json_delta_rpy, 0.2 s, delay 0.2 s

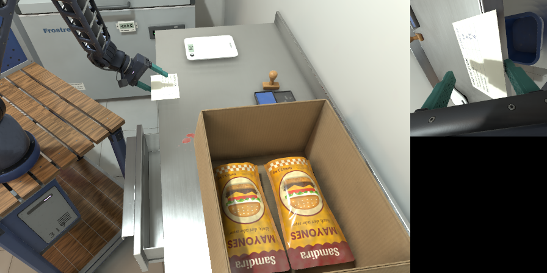R 335 448 922, 54 54 -64, -45 -46 -77, 80. Camera 1012 -146 1635, -39 52 -76, 79 61 0

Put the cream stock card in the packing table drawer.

{"arm": {"position": {"x": 3.2, "y": 3.6, "z": 19.7}, "grip": 0.36}}
